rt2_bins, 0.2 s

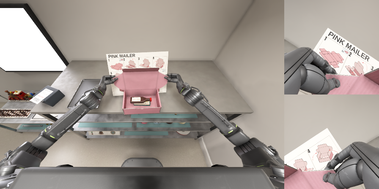R 582 -151 1052, 47 86 -19, 88 -45 13, 0, tips 14 35 104, 19 45 105, 1 42 105, -12 40 103, -24 41 92. L 570 162 1052, 54 -82 -19, -84 -52 -13, 0, tips 13 -35 104, 17 -45 106, 3 -43 104, -11 -41 102, -24 -42 92. Base. Head 0 52. Camera 129 0 1452, 62 0 -79, 0 -100 0

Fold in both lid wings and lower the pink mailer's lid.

0 124 130 128 124 125 103 255 128 128 128 128 128 128 128 128 128 128 128 128 128 128 128 124 127 128 132 126 153 255 128 128 128 128 128 128 128 128 128 128 128 128 128 128 128 128 128 128 128 128
